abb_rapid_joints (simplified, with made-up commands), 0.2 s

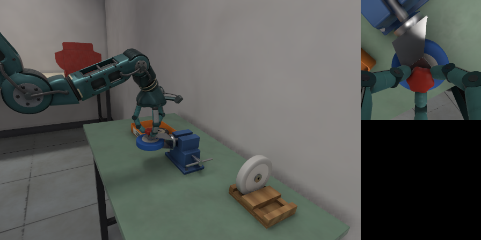R joints -11 22 89 14 -74 160, 544 120 147, -1 0 -100, -85 -53 1, 32, tips 0 -25 151, 20 12 151, -22 12 151. Torso joints 826. Base. Camera 367 -528 446, 38 85 -36, 92 -38 6
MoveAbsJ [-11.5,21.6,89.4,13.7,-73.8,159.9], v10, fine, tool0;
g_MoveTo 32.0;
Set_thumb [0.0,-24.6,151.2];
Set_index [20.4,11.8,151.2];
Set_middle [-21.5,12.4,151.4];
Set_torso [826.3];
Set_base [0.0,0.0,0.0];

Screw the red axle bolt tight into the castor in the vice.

MoveAbsJ [-12.6,21.3,89.7,8.9,-72.4,167.2], v100, fine, tool0;
g_MoveTo 18.9;
Set_thumb [0.0,-25.6,151.2];
Set_index [21.4,11.8,151.2];
Set_middle [-22.5,12.4,151.4];
